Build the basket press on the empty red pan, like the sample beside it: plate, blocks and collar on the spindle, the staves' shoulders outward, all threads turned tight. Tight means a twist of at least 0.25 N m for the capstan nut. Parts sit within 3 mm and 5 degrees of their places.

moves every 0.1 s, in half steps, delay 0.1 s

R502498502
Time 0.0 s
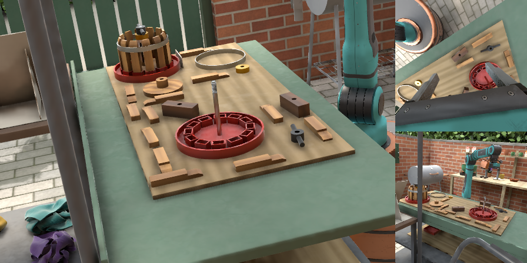C526 R553613638500600500493500400110

E501510
E503535
E507569
E510602
E512623
E512626
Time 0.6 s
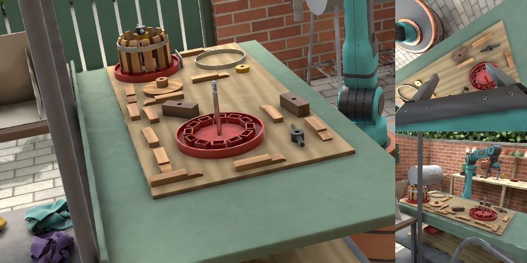C526 R553613638500600500493500400110

E510610
E507577
hold
hold
hold
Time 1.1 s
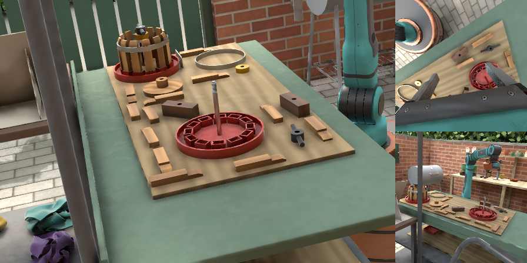C526 R553613638500600500493500400110

hold
hold
hold
R500498504500500500460
R487506515502500498460
R468514528504498498460
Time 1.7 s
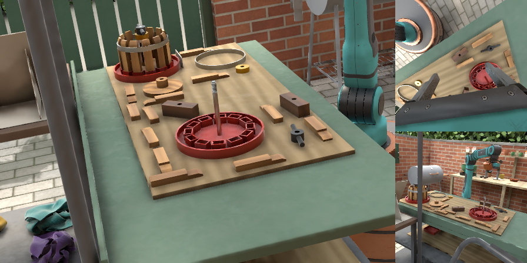C526 R553613638500600500493500400097

R439530549508496493468
R417540566509496491500
R397552581511496489500
R385558591511494487500
R379560597511494485500
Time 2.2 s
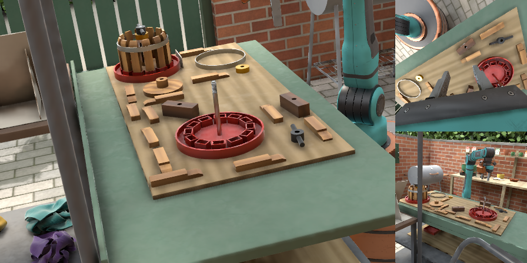C526 R540620648506600505495506400055

R376562598511494483500
R375564598509494482500
R376564599508494482500
R376564598506492482500
R374562597504492482500
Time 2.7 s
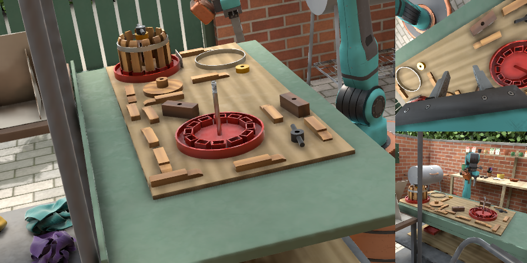C526 R516632666517598512500512401055

R375562597502492480500
R374562595498492480500
R375564596497492480500
R375562596495490482500
R376562596495488482500
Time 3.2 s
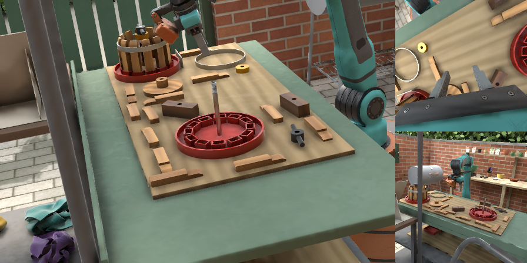C526 R491645684530595512507511401055

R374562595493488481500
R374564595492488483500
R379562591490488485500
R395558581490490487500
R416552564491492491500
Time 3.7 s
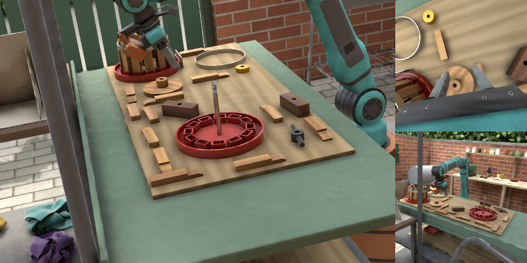C526 R467657702540591510515504401055

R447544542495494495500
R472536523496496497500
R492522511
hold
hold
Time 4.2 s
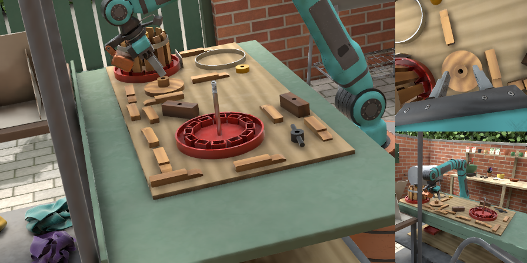C526 R458665709543590508519500402055

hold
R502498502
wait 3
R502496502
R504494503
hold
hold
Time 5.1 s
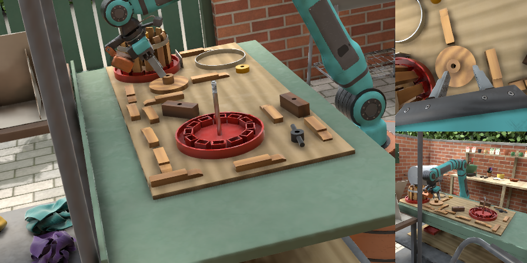C526 R458665709543590508519500402055

hold
hold
R511498514
R521498526
R528498536
R528498534
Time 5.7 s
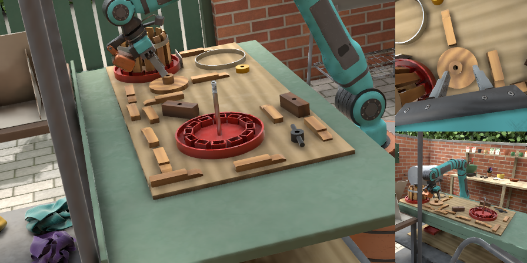C526 R460665711543590508519500402055

R520498524
hold
hold
hold
hold
R502508502
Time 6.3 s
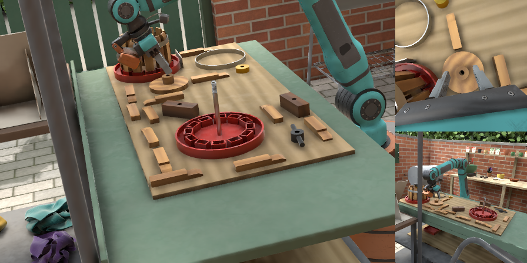C526 R463665714543590508519500402055

R502520502
R502536502
R502546502
R502542502
R502532502
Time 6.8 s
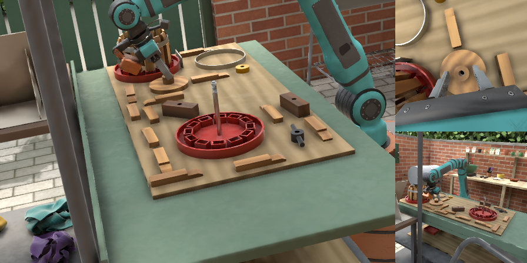C526 R463671715543590508519500402055

hold
hold
hold
R502498502500500500460
R502498500500500500460
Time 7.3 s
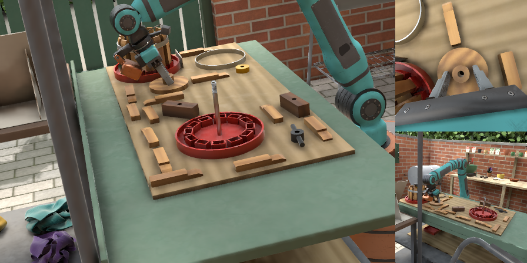C526 R462674715543590508519500402055

R502498500500500500460
R504498501500500502465
hold
hold
R502498502500500500500
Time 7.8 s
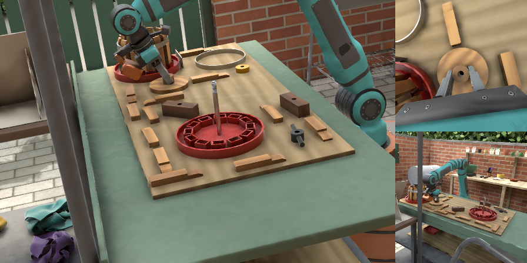C526 R463674715543590508519500402035

hold
hold
hold
R502482502
R504462499
R510434480500504502500
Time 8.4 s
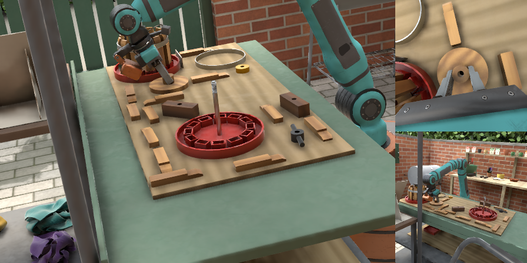C526 R462674715543590508519500402035

R519412453499508506500
R530404414499512508500
R541404381498516510500
R551410356498520510500
R556418346497522508500
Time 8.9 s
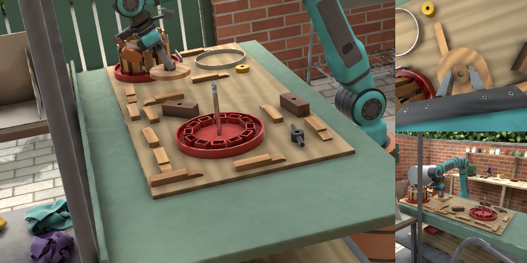C526 R467658701540592505513500401035

R558426340497524506500
R560430338496524504500
R561434335496524502500
R561438333496524500500
R562440331496524498500
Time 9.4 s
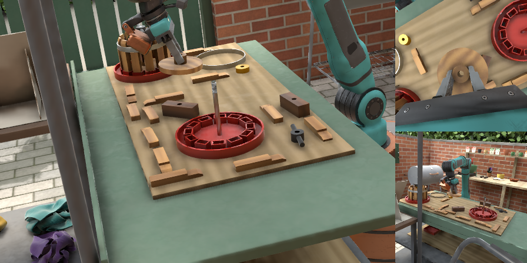C526 R477644671536593499497500400035

R561444331496526496500
R562446331496526494500
R563448331495526494500
R565456329497524492500
R564466332498524490500
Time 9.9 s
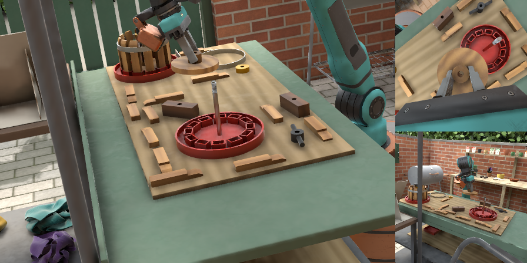C526 R489634638537592491481498402035

R557480351500522490500
R547494378500518490500
R532506419500512492500
R520516454
hold
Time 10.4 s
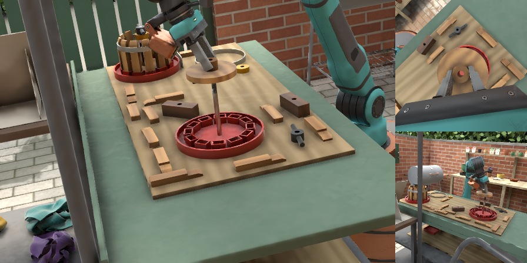C526 R498632613541590486469500405035

R504510494
hold
hold
hold
hold
hold
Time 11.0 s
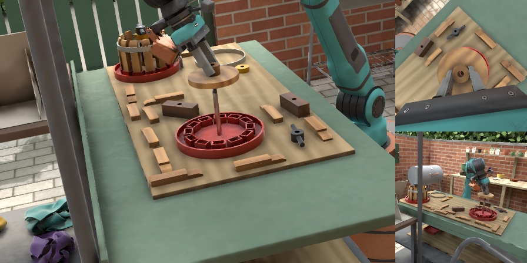C526 R498634611542590486468500405035

hold
R501500502
R501504502
R501508502
R503510501
R503510503
hold
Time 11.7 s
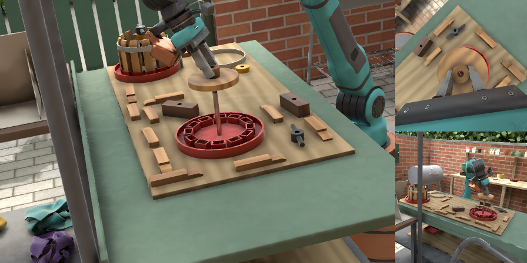C526 R498636611542590486468500405035

hold
hold
hold
R503518501
R503540501
R503572501
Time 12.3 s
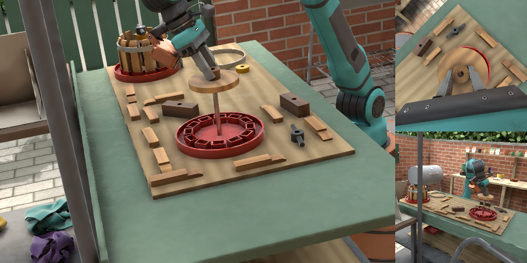C526 R498637612542590486468500405035

R501592502
R501608502
R503616501
R503608501
R503598503
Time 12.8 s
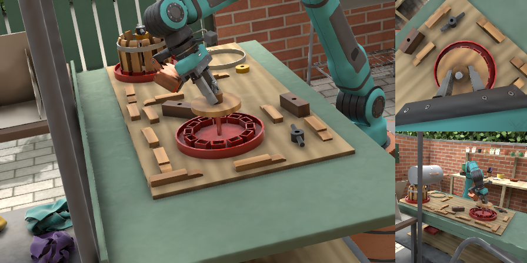C526 R498655611542590486469500405035

R501580504
R501560502
R501534502501502502500
hold
hold
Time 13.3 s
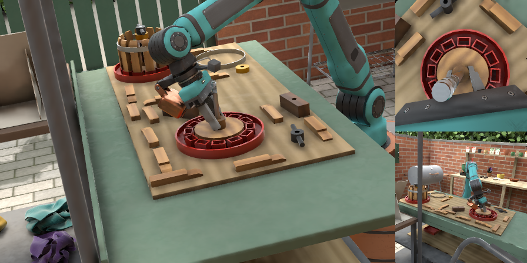C526 R498671611542590486468500405035

hold
hold
R503498501500500500513
hold
hold
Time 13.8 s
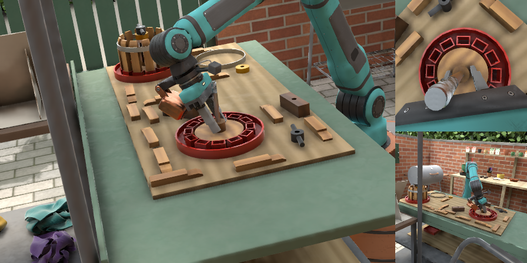C526 R498672611541590486468500405048

hold
R499490503
R493476504
R482456515
R467436528500502500500
R452436557500506500500
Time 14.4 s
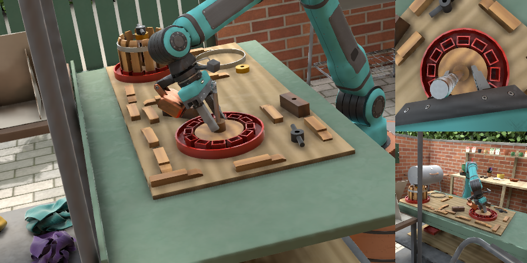C526 R497669612541590486468500405048

R441454592500510500500
R433476623500516500504
R432492640500518500500
R430498645500520500500
R431500646500520500500
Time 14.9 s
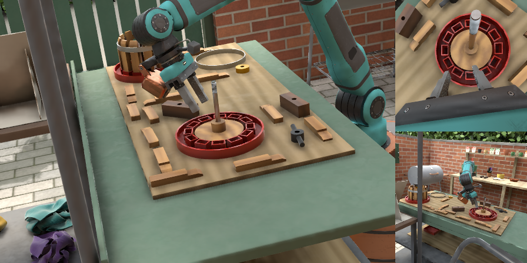C526 R486662628541590483461500408052

R437504634500518500500
R447508615501516502500
R463514585
R479522550501506502500
R491520526
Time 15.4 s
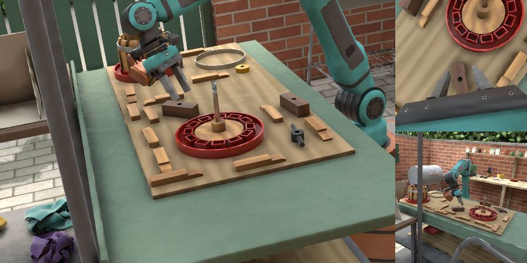C526 R474663652538590478451500413052

hold
hold
hold
hold
hold
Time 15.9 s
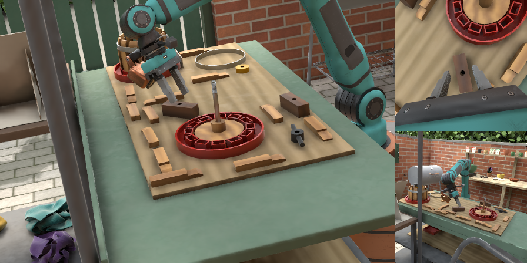C526 R473666655538590478450500414052

R500508500
R500520500
R500540500
R503552501
R503548501
R503536501
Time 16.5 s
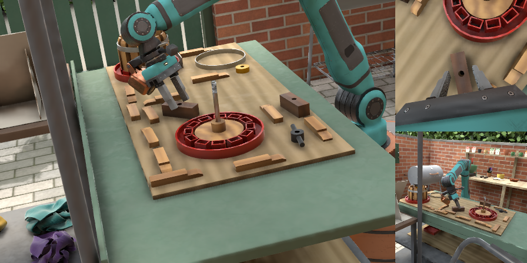C526 R473672655538590478450500414052

R501518502
hold
hold
R502498503500500500460
R503498501500500500460
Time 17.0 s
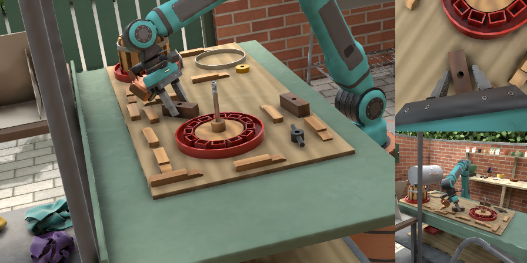C526 R473676655538590478450500414050

R503498501500500500461
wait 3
R501482502
R503462501
R507428492499504503500
R512396481498508508500
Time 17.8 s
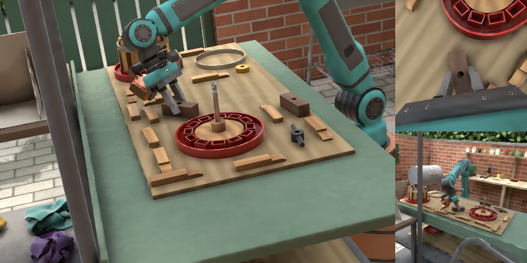C526 R473675655538590478450500414034

R523370461495516512500
R534356440495522515500
R548354418494530513500
R557362402495536511500
R565372389494542505500
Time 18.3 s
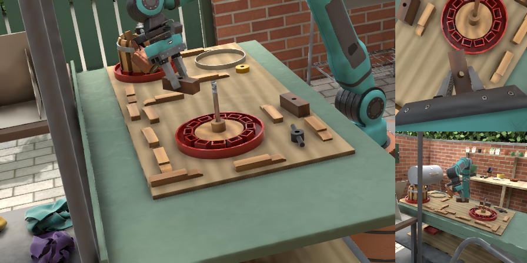C526 R477652647529592473441495419034

R572386378493546501500
R578406368493550495500
R583432366494552489500
R576472381497546485500
R561508404500538483500
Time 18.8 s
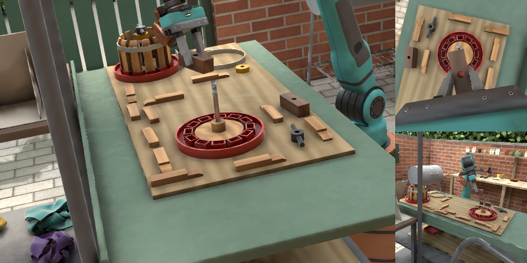C526 R490632624518591463420492441034

R540530440502524485500
R522534469
R510524489
R505512498
hold
